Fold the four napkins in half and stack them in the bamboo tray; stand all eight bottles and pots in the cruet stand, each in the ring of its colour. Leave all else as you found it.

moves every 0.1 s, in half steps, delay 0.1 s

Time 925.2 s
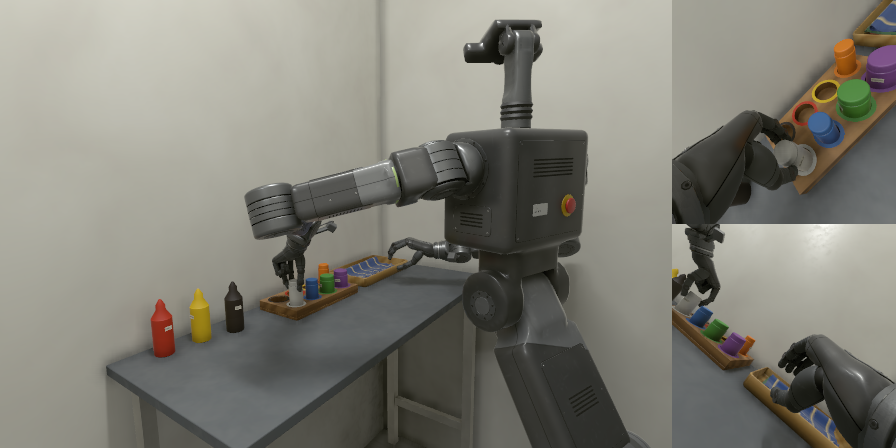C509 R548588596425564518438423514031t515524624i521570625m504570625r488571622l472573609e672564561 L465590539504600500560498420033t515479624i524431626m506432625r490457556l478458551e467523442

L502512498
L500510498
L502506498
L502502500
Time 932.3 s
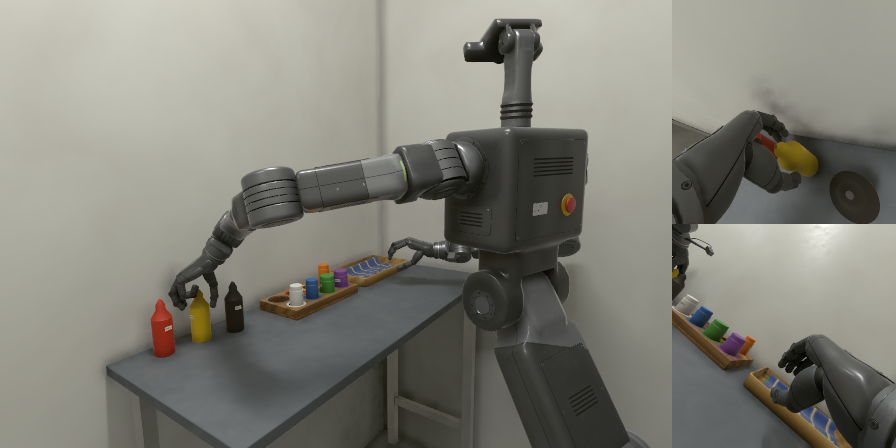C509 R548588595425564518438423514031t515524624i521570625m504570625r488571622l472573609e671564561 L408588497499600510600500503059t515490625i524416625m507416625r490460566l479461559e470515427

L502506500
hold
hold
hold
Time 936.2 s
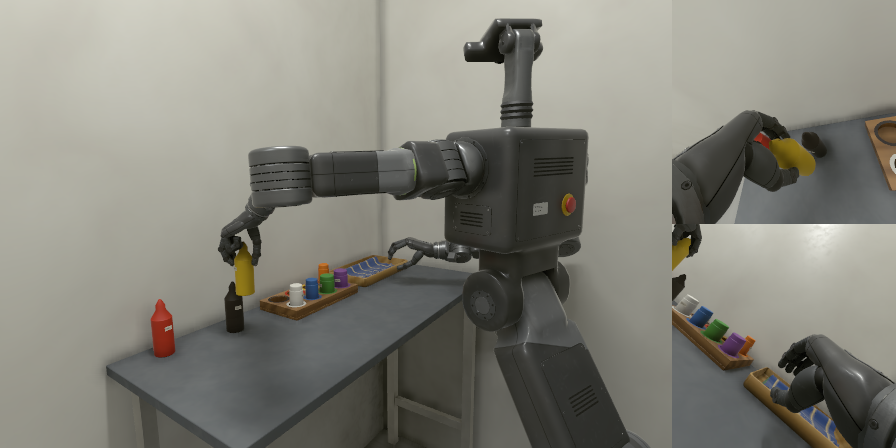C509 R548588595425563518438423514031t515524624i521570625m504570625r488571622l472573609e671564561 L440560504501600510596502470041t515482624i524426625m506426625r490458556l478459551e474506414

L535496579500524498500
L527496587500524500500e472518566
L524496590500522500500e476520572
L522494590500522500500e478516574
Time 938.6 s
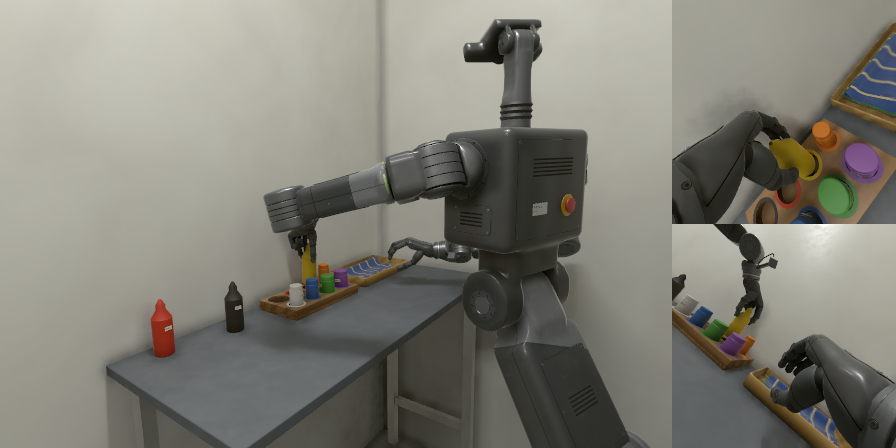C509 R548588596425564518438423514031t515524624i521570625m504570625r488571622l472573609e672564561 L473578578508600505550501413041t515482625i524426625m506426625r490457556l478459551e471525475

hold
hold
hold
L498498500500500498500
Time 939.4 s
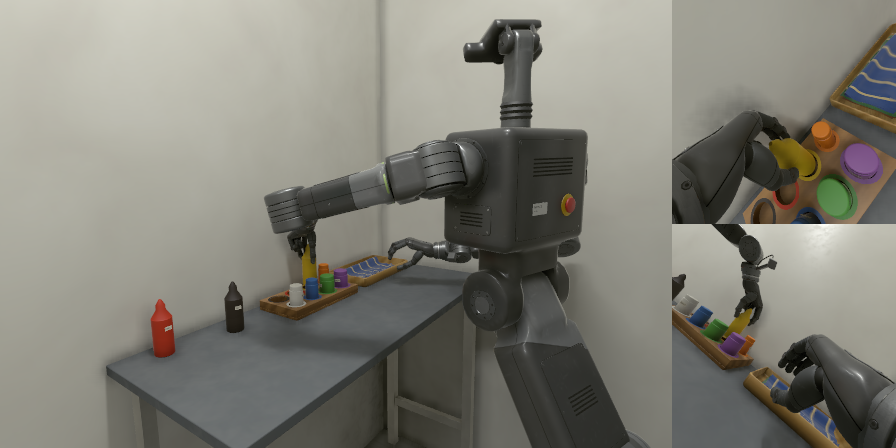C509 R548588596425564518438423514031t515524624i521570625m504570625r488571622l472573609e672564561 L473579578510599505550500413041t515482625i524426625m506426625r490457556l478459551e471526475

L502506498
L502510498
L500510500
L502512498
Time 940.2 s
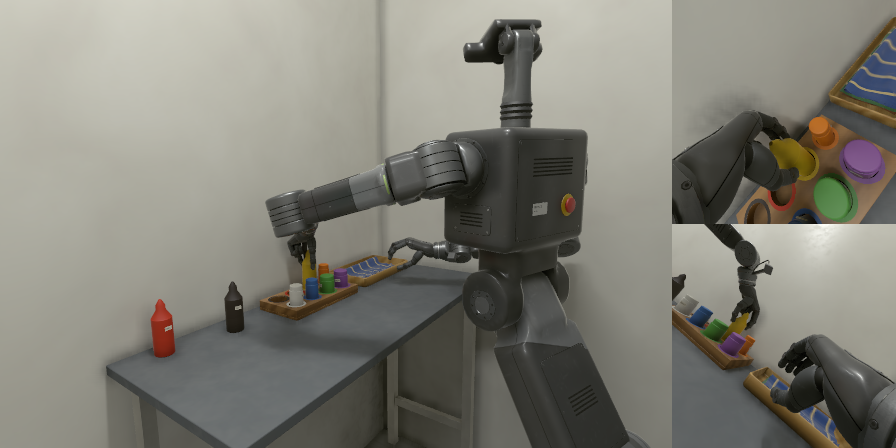C509 R548588596425563518438423514031t515524624i521570625m504570625r488571622l472573609e672564561 L473585578510599505550500413041t515482625i524426625m506426625r490457556l478459551e472529476

L502510498
L502508498
L502506498
hold
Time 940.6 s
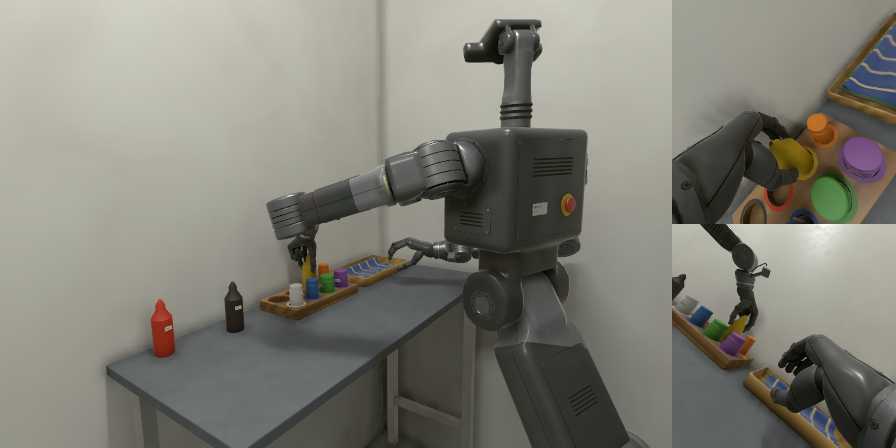C509 R548588596425563518438423514031t515524624i521570625m504570625r488571622l472573609e672564561 L473587578510599505550500413041t515482625i524426625m506426625r490457556l478459551e472530476

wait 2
L500498498
L500500498t501492499i500505499m500503499
Lt500497500i500502500m500501500
Lt500501500i500499500m500499500
Lt500501500i500498500m500499500
Lt500501500i500498500m500498500
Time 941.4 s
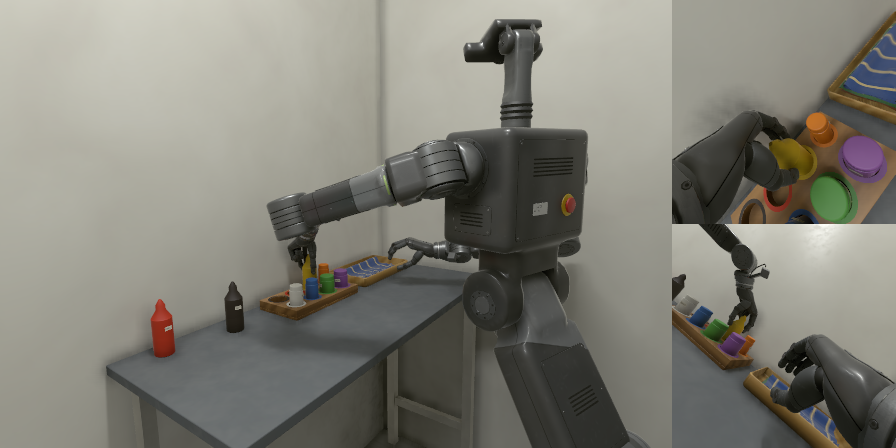C509 R548588596425563518438423514031t515524624i521570625m504570625r488571622l472573609e672564561 L473587578510599505550500413045t514485625i524424625m506425625r490457556l478459551e472530476

Lt500502500i500497500m500497500
Lt500505500i500494500m500494500r500501501l500501501
Lt500505500i500494500m500494500r500500503
Lr500501504l500501504
Lt501501500m500498500r500503504
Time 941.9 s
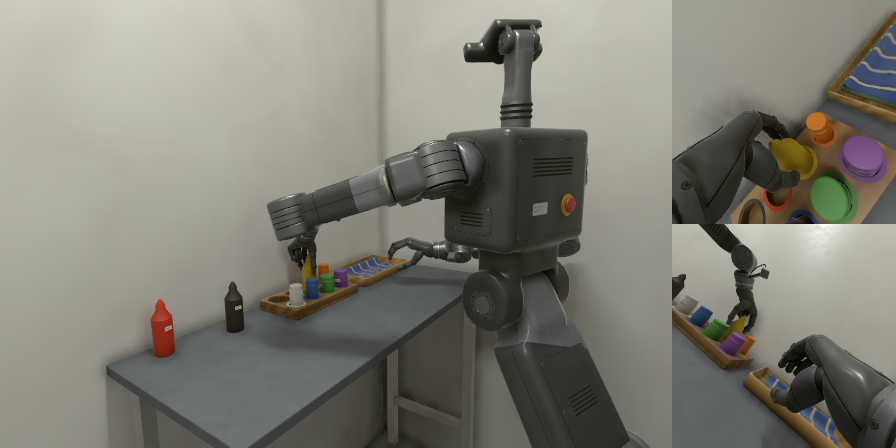C509 R548588596425563518438423514031t515524624i521570625m504570625r488571622l472573609e672564561 L473587578510599505550500413056t514489625i524418625m506419625r490458558l478460552e472530476

Lr500502506l501501506
hold
Ll501501504
Lr500500502
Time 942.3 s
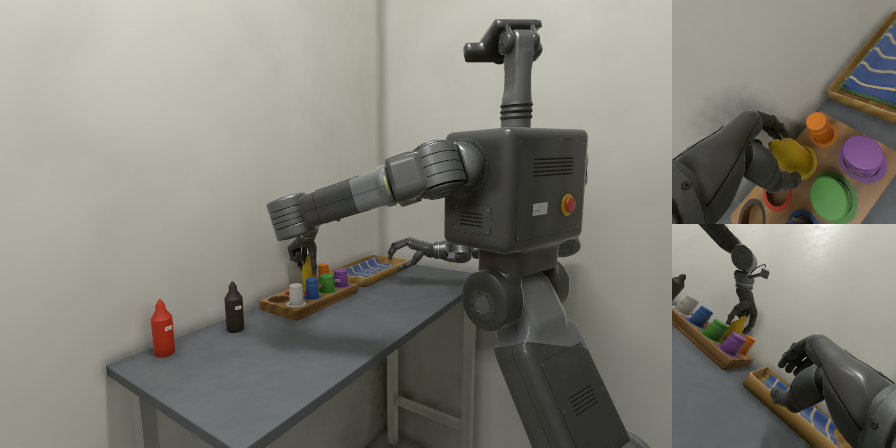C509 R548588596425563518438423514031t515524624i521570625m504570625r488571622l472573609e672564561 L473587578510599505550500413057t515490625i524417625m506418625r490460565l479461558e472530476

hold
hold
L502478498
L502456500e492474499
L502424500
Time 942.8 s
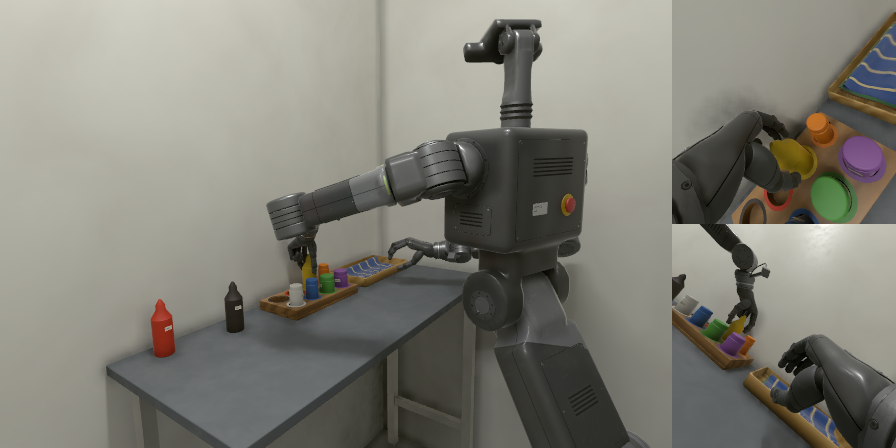C509 R548588596425563518438423514031t515524624i521570625m504570625r488571622l472573609e672564561 L473584578510599506550500413057t515490625i524417625m506418625r490460566l479461559e472528476

L500408498
L493414485500494500500
L484434471500486500500i500499500m500499500
L467456441500480498500
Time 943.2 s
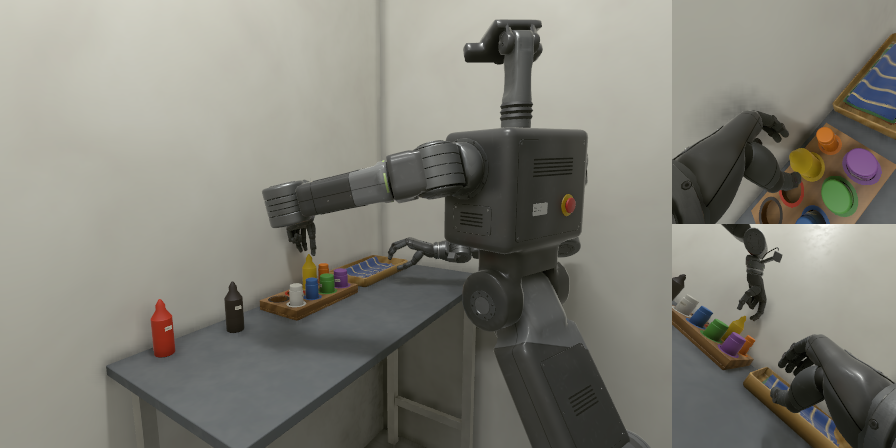C509 R548588596425563518438423514031t515524624i521570625m504570625r488571622l472573609e672564561 L471568575510599506555500416057t515490625i524417625m506417625r490460566l479461559e469522473

L451468415502478498500
L440480400502476498500
L442486401502476500500
L446488407500476500500e493482419
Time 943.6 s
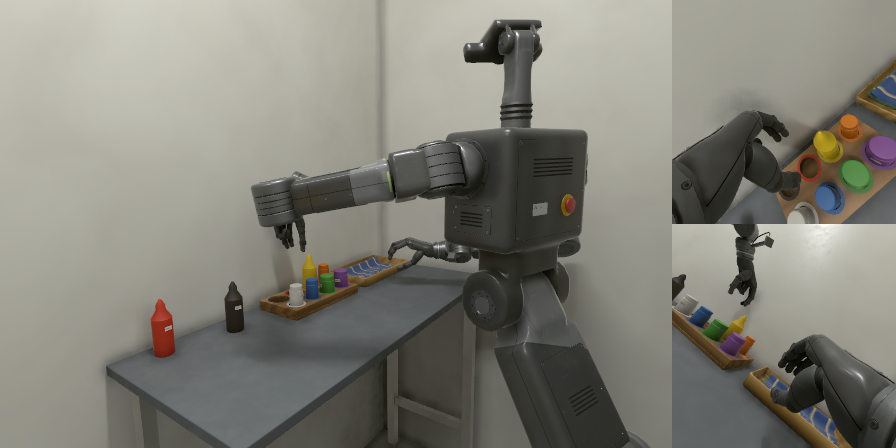C509 R548588595425563518438423514031t515524624i521570625m504570625r488571622l472573609e672564561 L460564557509599510568501426058t515490625i524417625m506417625r490460566l479461559e466519457

L449490411500476500500e497478421
L449490413500474498500
L449490413500476500500
L449492411500476500500
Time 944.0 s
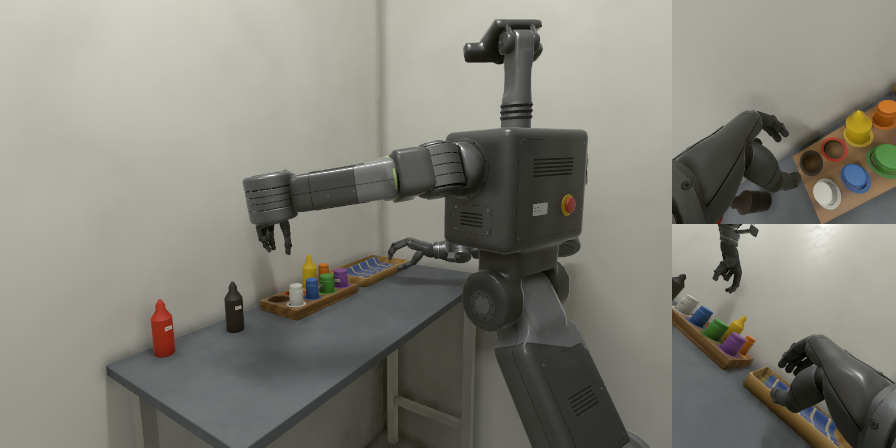C509 R548588596425564518438423514031t515524624i521570625m504570625r488571622l472573609e672564561 L451563542508599511578501437058t515490625i524417625m506417625r490460566l479461559e466515441

L447492411500476500500
L447494415500474498500
L445494417500474498500
L441494421500476500500
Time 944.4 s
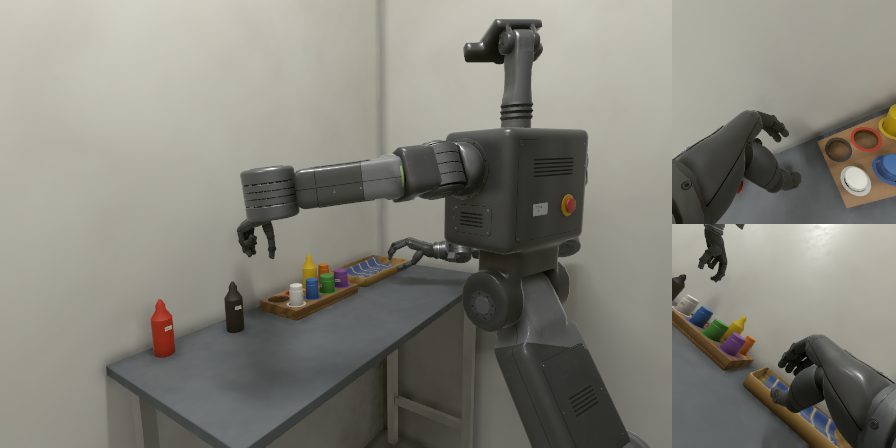C509 R548588595425563518438423514031t515524624i521570625m504570625r488571622l472573609e672564561 L439562523507599513588500453058t515490625i524417625m506417625r490460566l479461559e469512428

L436496422500476500500
L434498426502476500500
L430498426502474500500
L428498428500474500500
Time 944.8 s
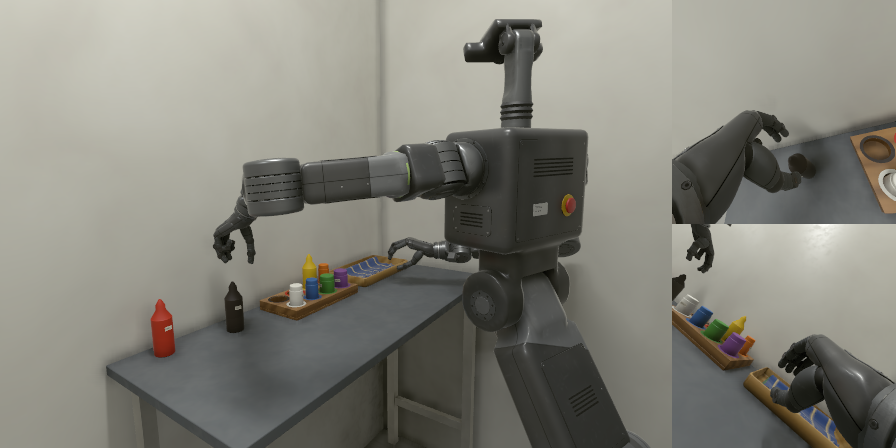C509 R548588595425563518438423513031t515524624i521570625m504570625r488571622l472573609e672564561 L426562509504599515595501468058t515490625i524417625m506417625r490460566l479461559e472509419

L426500427500474500500
L424500425500474500500
L424502427502476500500
L428504430500476500500
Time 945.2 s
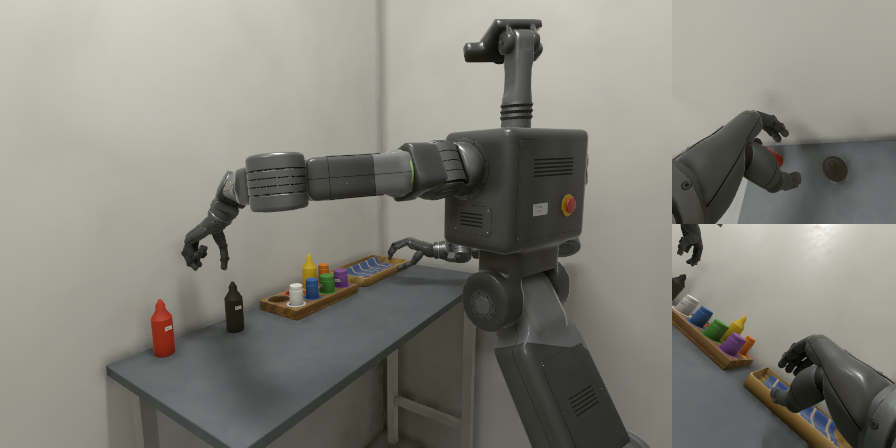C509 R548588595425563518438423514031t515524624i521570625m504570625r488571622l472573609e672564561 L413562496503599516598500482058t515490625i524417625m506417625r490460566l479461559e474507415

L429506434500476500500
L435508440500476502500
L438514446502476502500
L447530457500480500500
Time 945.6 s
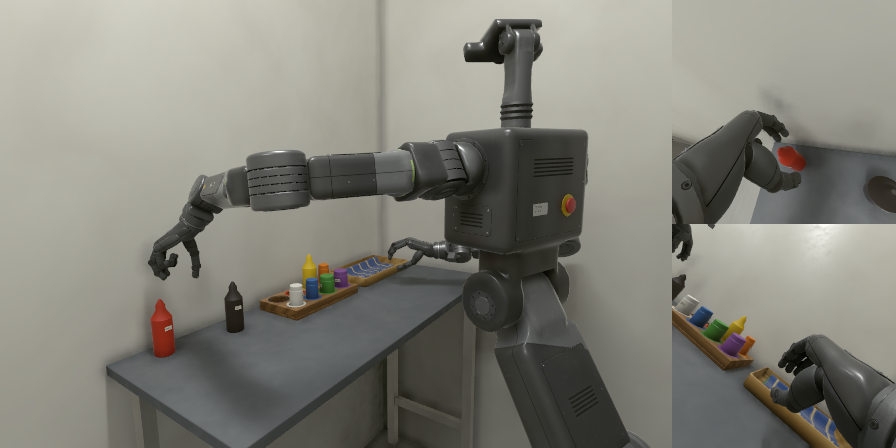C509 R548588595425563518438423514031t515524624i521570625m504570625r488571622l472573609e672564561 L399564484500599517600500498058t515490625i524417625m506417625r490460566l479461559e474507414

L457542468500484500500
L469544481500490500500
L479536486500492502500
L490518495
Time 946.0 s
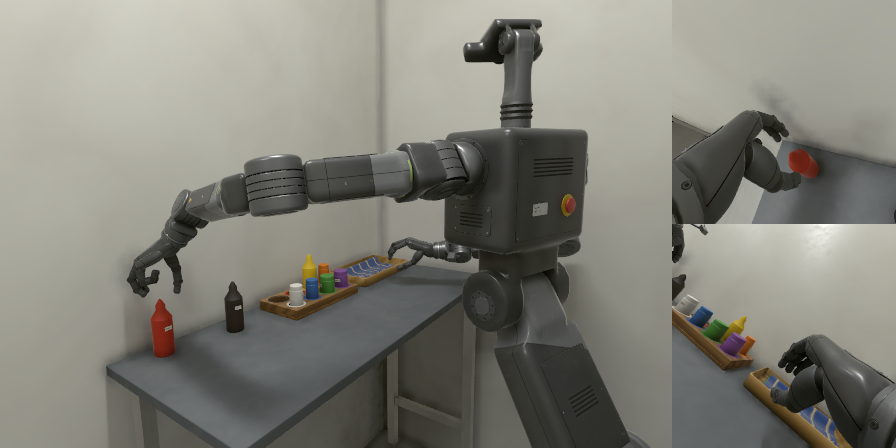C509 R548588595425564518438423514031t515524624i521570625m504570625r488571622l472573609e672564561 L392573479499599517600500506058t515490625i524417625m506417625r490460566l479461559e473510417

L498506498
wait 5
L502496502
hold
hold
L504504500
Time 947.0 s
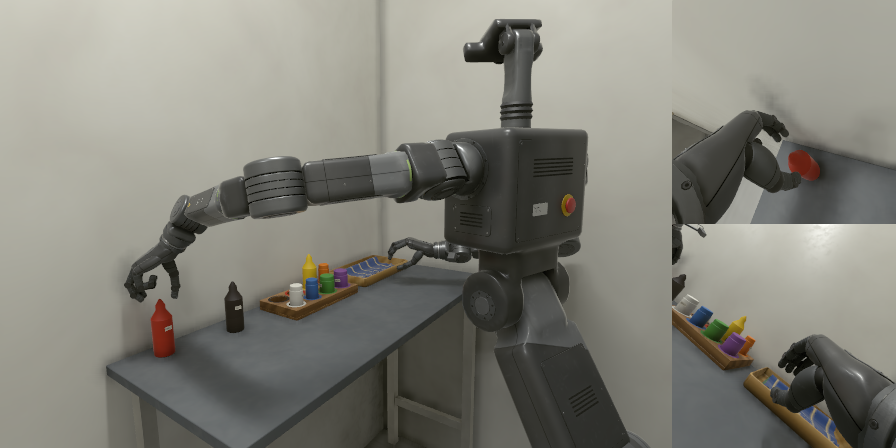C509 R548588595425563518438423514031t515524624i521570625m504570625r488571622l472573609e672564561 L392574479498599517600500507058t515490625i524417625m506417625r490460566l479461559e473510418

L504512500
L504522500
L504528500
L502532502
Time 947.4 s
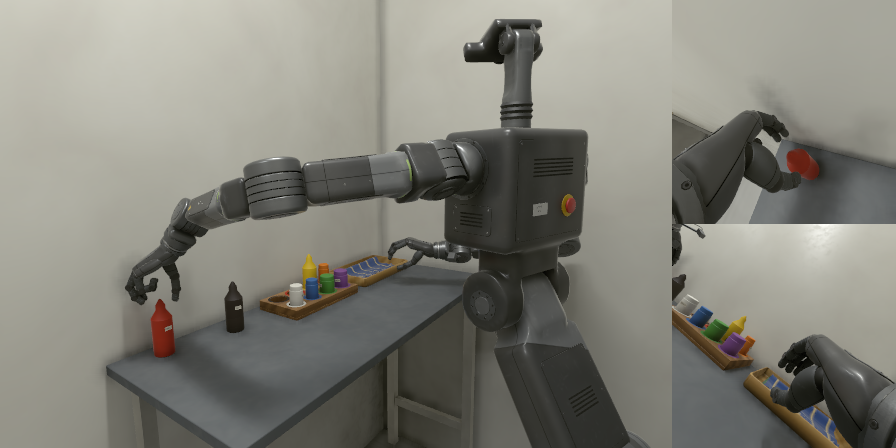C509 R548588595425563518438423514031t515524624i521570625m504570625r488571622l472573609e672564561 L392578479498599517600500507058t515490625i524417625m506417625r490460566l479461559e472511418

L502532502
L502530500
L502530500
L502528500e495502510
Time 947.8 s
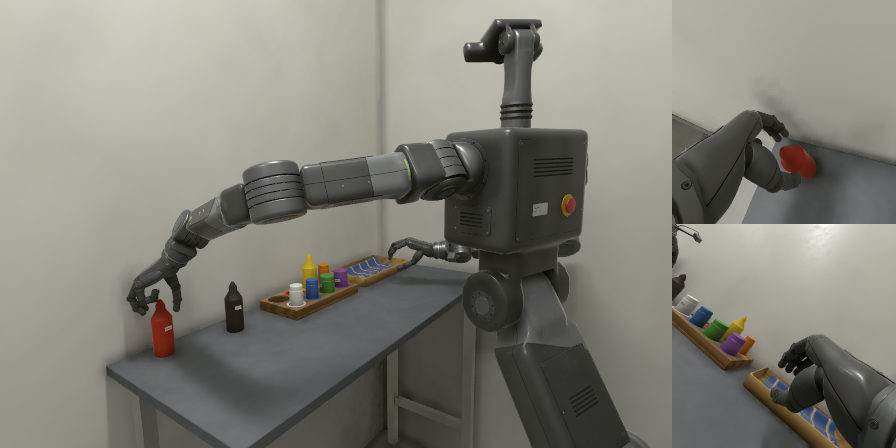C509 R548588595425563518438423514031t515524624i521570625m504570625r488571622l472573609e672564561 L392583479498599517600500507058t515490625i524417625m506417625r490460566l479461559e472513420

L502524500
L502516500
L504512500
L502506500
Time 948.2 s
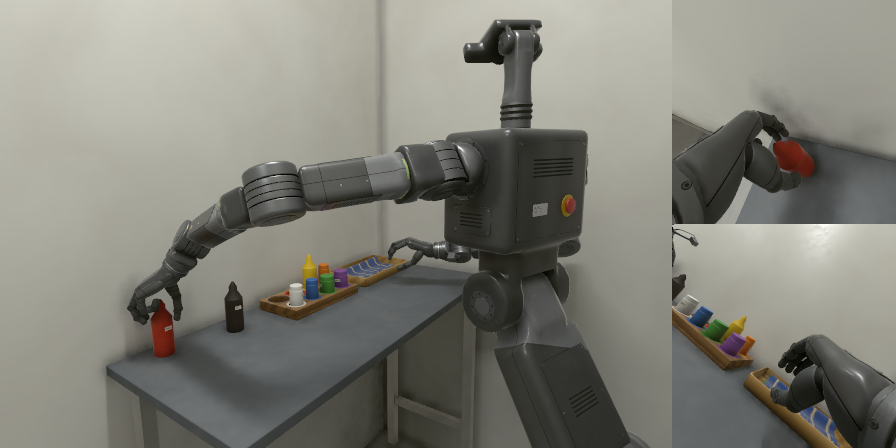C509 R548588595425563518438423514031t515524624i521570625m504570625r488571622l472573609e672564561 L392589479498599517600500507058t515490625i524417625m506417625r490460566l479461559e471513421

hold
L502498500
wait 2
Lt500496500i500505500m500505500
hold
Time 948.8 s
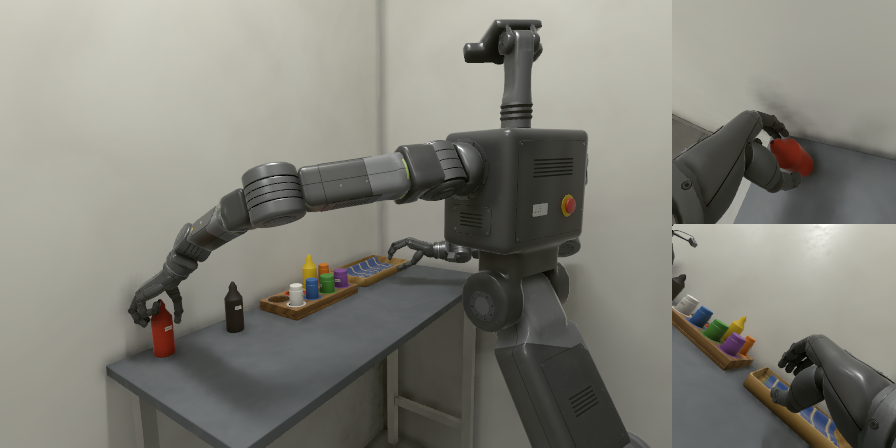C509 R548588595425563518438423514031t515524624i521570625m504570625r488571622l472573609e672564561 L392589479498599517600500507058t515489625i524417625m506417625r490460566l479461559e471513422

Lt500496500i500505500m500505500
Lt500496500i500505500m500505500
Lt500496500i500505500m500505500
Lt500496500i500505500m500505500
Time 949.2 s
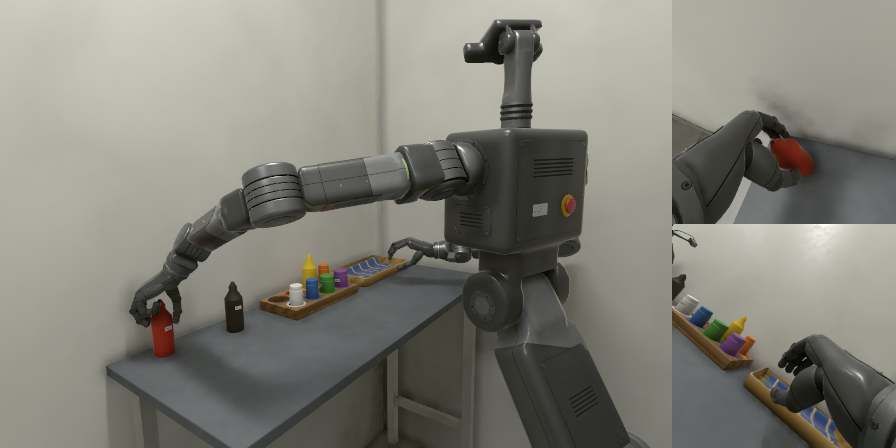C509 R548588595425564518438423514031t515524624i521570625m504570625r488571622l472573609e672564561 L392589479498599517600500507046t515485625i524424626m506424625r490460566l479461559e471513422

Lt500501500i500501500m500502500
Lt500495499i500502499
Lt500490498i499504499m500503499r500500498l500499498
Lt500487498i499505499m500504499r500500497l501500497
Lt501489498l501500497
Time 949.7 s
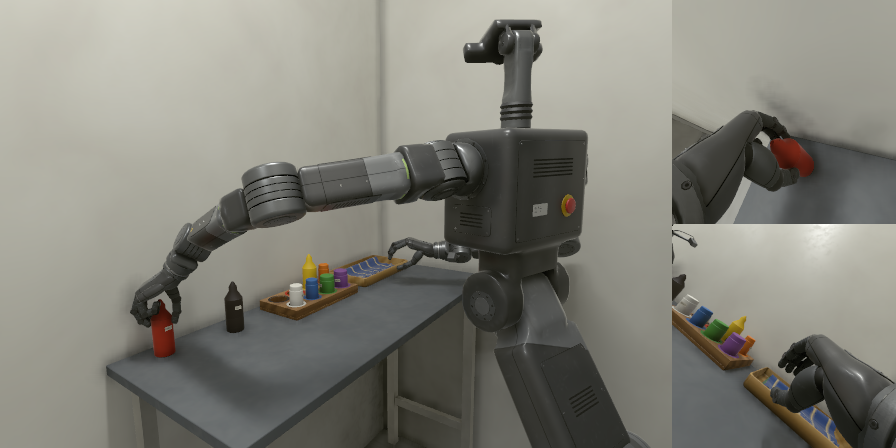C509 R548588595425564518438423514031t515524624i521570625m504570625r488571622l472573609e672564561 L392589479498599517600500507042t515483624i524425625m506426625r490460564l479461558e471513422

Lt501489498i499507499m500506498r500500497l501499497
Lr500500497l501500498
Ll500500498
Lm500505499r500499497l500500498
hold
Lr500499497l500499498
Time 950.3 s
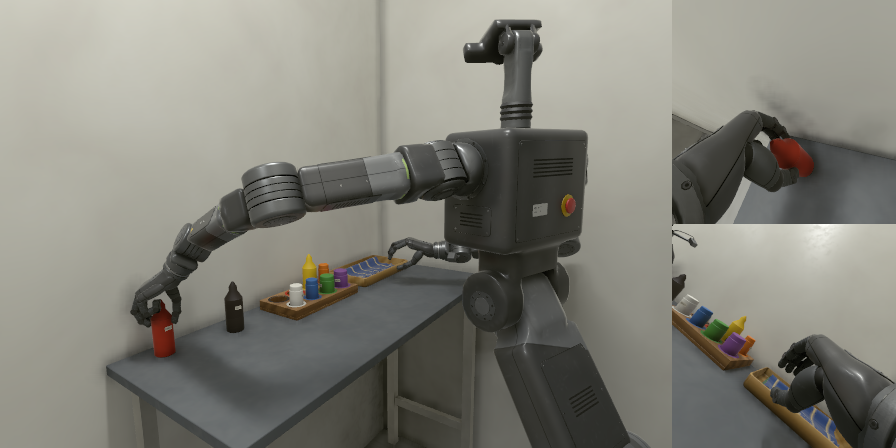C509 R548588595425563518438423514031t515524624i521570625m504570625r488571622l472573609e672564561 L392589479498599517600500507041t515483624i523426625m506426625r490459559l479460554e471513422

L502494500
L502480500
L504462500500502500500r500499499l500499499
L516438501500504500500
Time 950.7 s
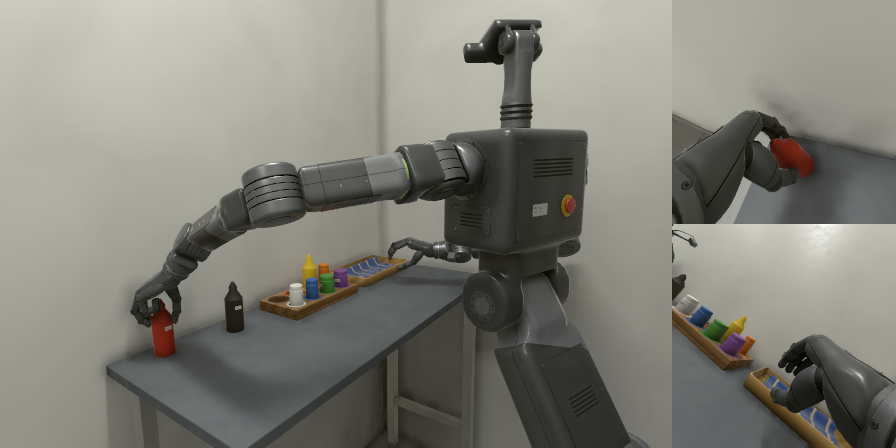C509 R547588595425564518438423514031t515524624i521570625m504570625r488571622l472573609e672564561 L392587479498599517600500507041t515483624i523426625m506426625r490459557l478459552e472512421

L532422501498508500500
L548422502498512500500r499499499
L560430503500516500500
L572442508500516500500
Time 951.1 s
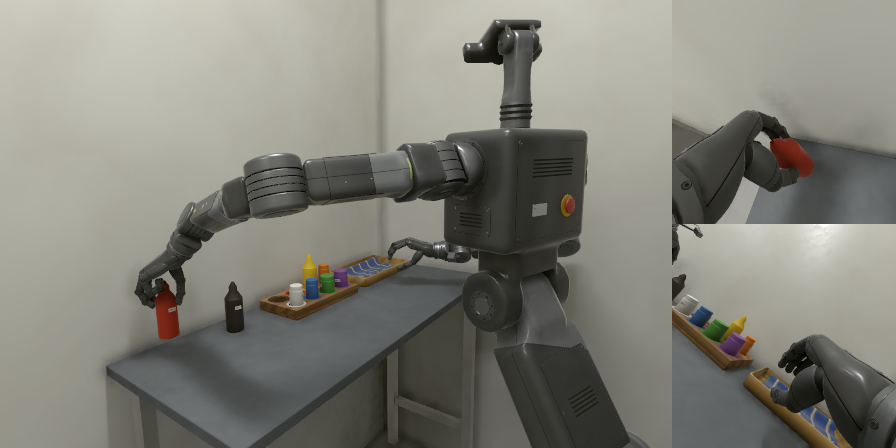C509 R548588595425563518438423514031t515524624i521570625m504570625r488571622l472573609e672564561 L398575479499599516600501501041t515483624i523426625m506426625r490458556l478459551e475507413

L577448515500518500500
L580458525500518500500
L578466531500518498500
L575472539500520498500
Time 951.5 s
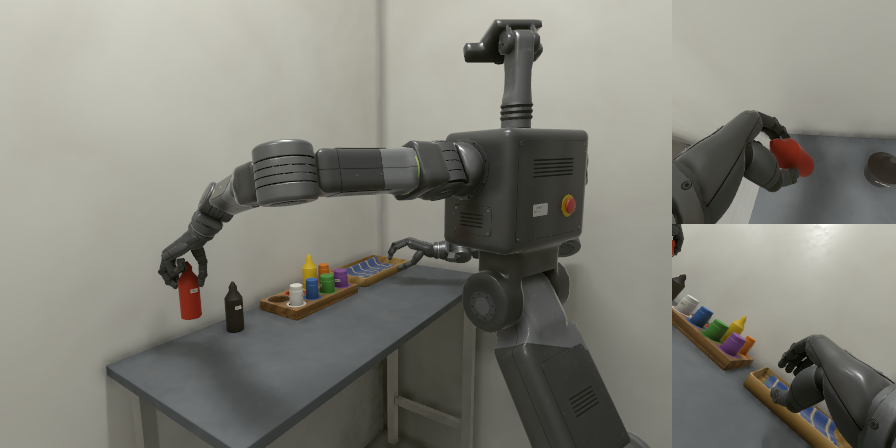C509 R548588595425563518438423513031t515524624i521570625m504570625r488571622l472573609e672564561 L413566482501599516599501490041t515483624i523426625m506426625r489458556l478459551e479503406

L572476544500520498500
L572480550500520500500
L574482555500522500500
L571486558500522500500
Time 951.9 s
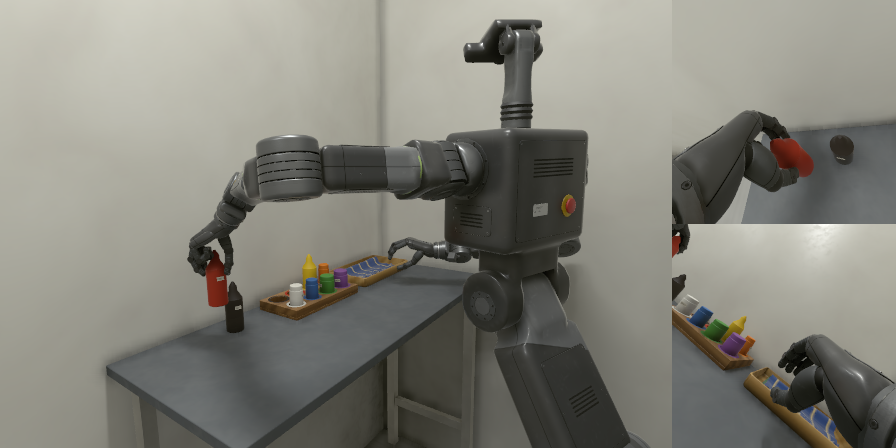C509 R548588595425563518438423513031t515524624i521570625m504570625r488571622l472573609e672564561 L427562491503599516597501477041t515483624i523426625m506426625r489458556l478459551e480502405

L571488560500522498500
L565490562500520498500
L557494563500520500500
L542494572500520500500
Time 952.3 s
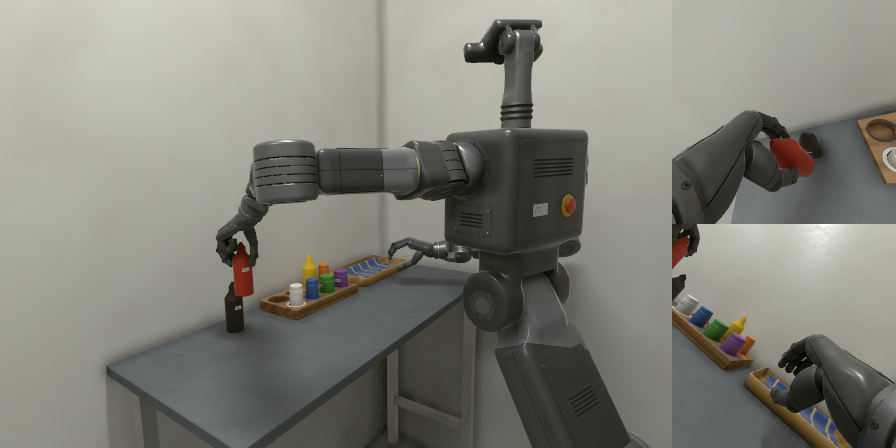C509 R548588595425563518438423513031t515524624i521570625m504570625r488571622l472573609e672564561 L439560502506599515593500463041t515483624i523426625m506426625r489458556l478459551e477505410

L531494581500522500500
L522494588500522498500
L520496594500522500500
L518496592500520500500e474524572
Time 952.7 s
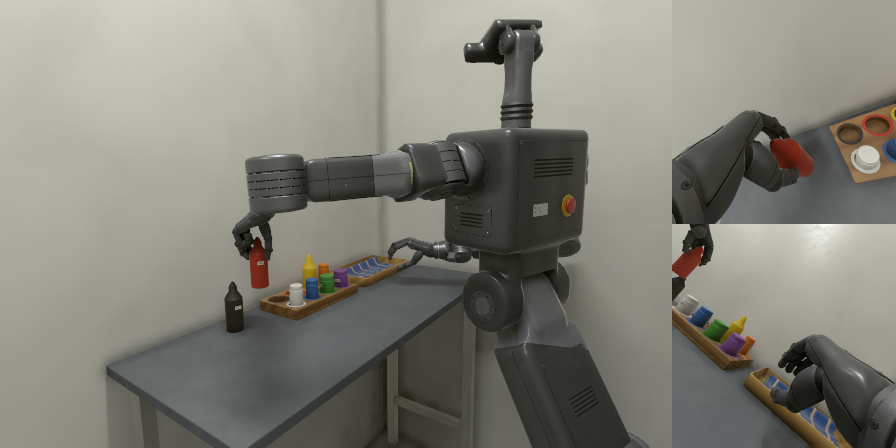C509 R548588595425564518438423513031t515524624i521570625m504570625r488571622l472573609e672564561 L445560518508599514587500450041t515483624i523426625m506426625r489458556l478459551e471510422

L522498592502520500500e477520576
L522500588502520500500e482516575
L526504589502522500500
L527508585500520502500
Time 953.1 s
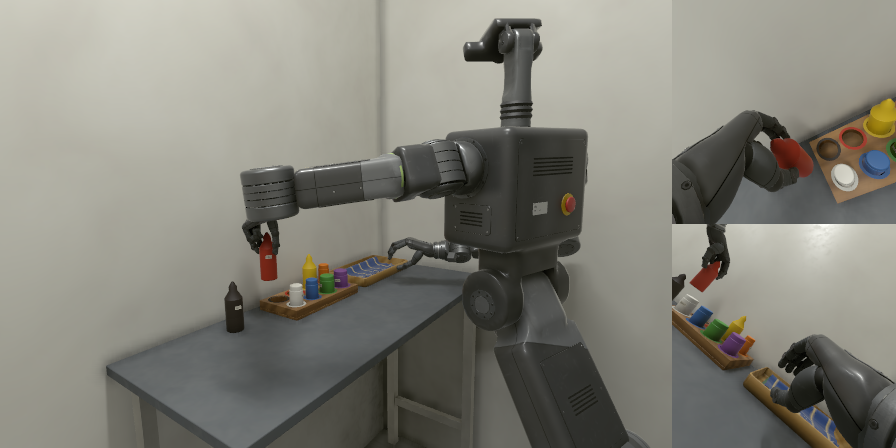C509 R548588596425564518438423514031t515524624i521570625m504570625r488571622l472573609e671564561 L449560536510599513579500439041t515483624i523426625m506426625r489458556l478459551e467514437

L529510583500520502500
L535516579500520500500
L542520576502520500500
L548530570502518500500
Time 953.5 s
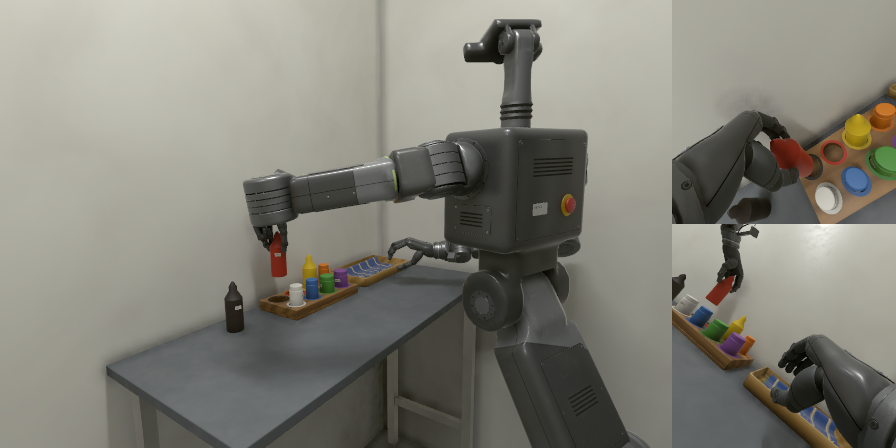C509 R548588596425564518438423514031t515524624i521570625m504570625r488571622l472573609e671564561 L454563552512599511570500428041t515483624i523426625m506426625r489458556l478459551e466519451

L549538564500516500500
L538546547500514500500e506518545
L522546526502510502500
L509540509502506502500
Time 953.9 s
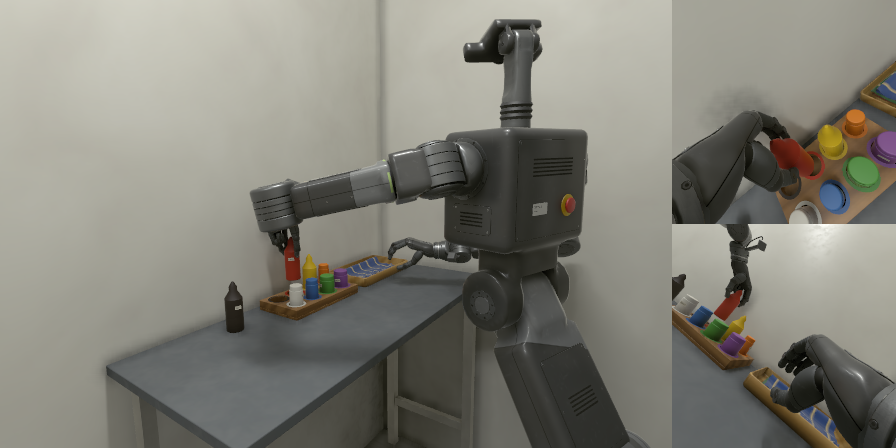C509 R548588596425564518438423514031t515524624i521570625m504570625r488571622l472573609e672564561 L462573564513599510561500421041t515483624i523426625m506426625r489458556l478459551e467522460

L506532501
L502518498
hold
hold
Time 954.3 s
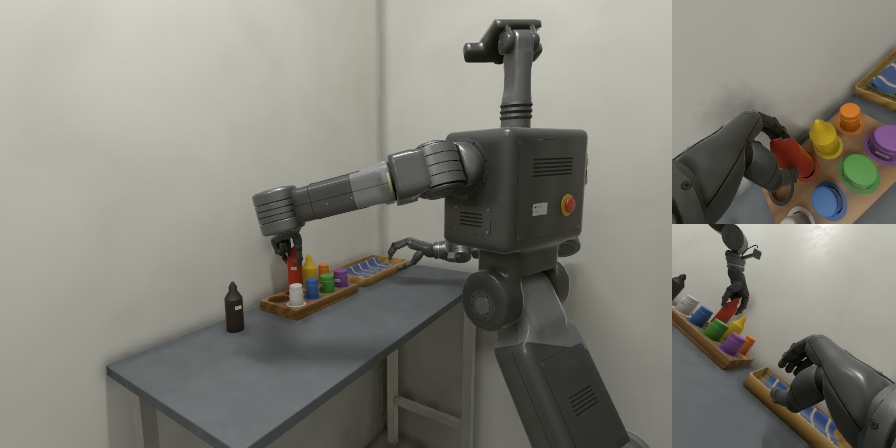C509 R548588596425564518438423514031t515524624i521570625m504570625r488571622l472573609e672564561 L462578564513599510560500420041t515483624i523426625m506426625r489458556l478459551e468525460

hold
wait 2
L502494496
hold
hold
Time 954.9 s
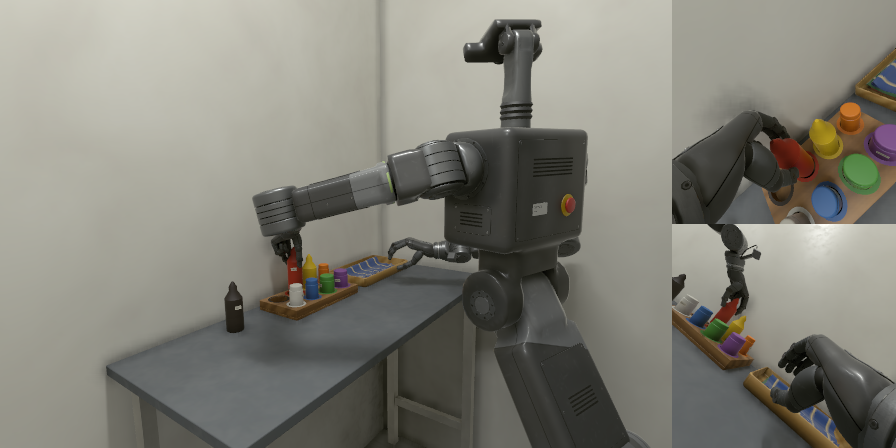C509 R548588596425564518438423514031t515524624i521570625m504570625r488571622l472573609e672564561 L463578564513599510560500420041t515483624i523426625m506426625r489458556l478459551e468524460

hold
L500498498
L498502500
L498504500
L500506500
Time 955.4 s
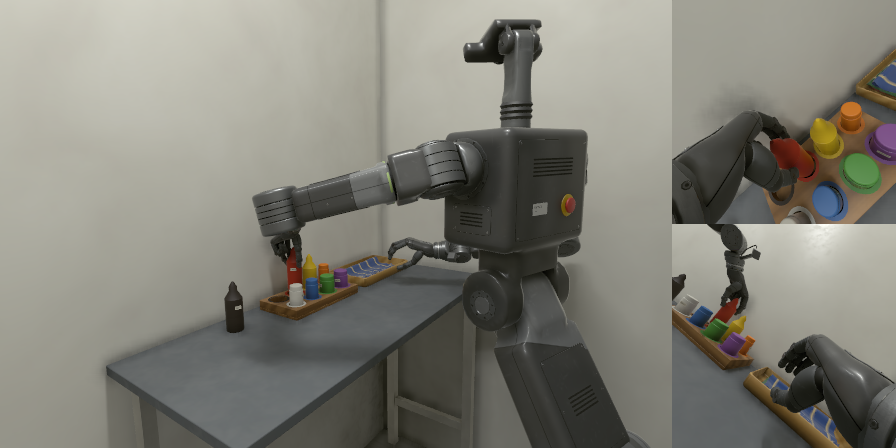C509 R548588596425564518438423514031t515524624i521570625m504570625r488571622l472573609e672564561 L462578564513599510560500420041t515483624i523426625m506426625r489458556l478459551e468525460

L500506500
L500508500t501489499i500506499m500506498
L502508498
L502510498
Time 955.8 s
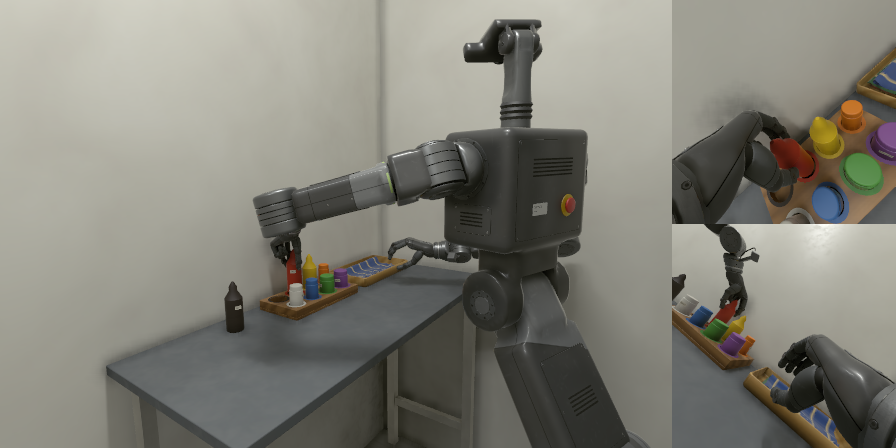C509 R548588596425564518438423514031t515524624i521570625m504570625r488571622l472573609e672564561 L462581564513599510560500420041t515483624i524426625m506427625r489458556l478459551e468526460

L502512498
L500512498
L502514498
L502514500
